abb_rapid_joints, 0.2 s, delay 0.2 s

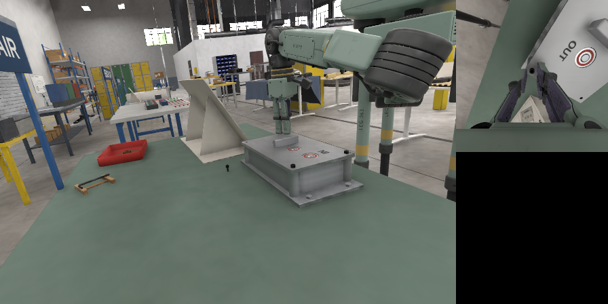R joints -22 100 64 131 65 102 147, 451 -228 953, 0 0 -100, 99 17 0, 19. Torso joints 615. Base. Camera 1070 247 1139, -60 -74 -30, -75 65 -12
MoveAbsJ [-22.5,100.1,64.4,131.4,65.2,101.6,146.6], vmax, fine, tool0;
g_MoveTo 18.6;
Set_torso [614.7];
Set_base [0.0,0.0,0.0];

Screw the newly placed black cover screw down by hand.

MoveAbsJ [-26.6,107.8,67.5,131.2,62.0,94.1,106.6], vmax, fine, tool0;
Set_base [0.1,0.0,0.0];
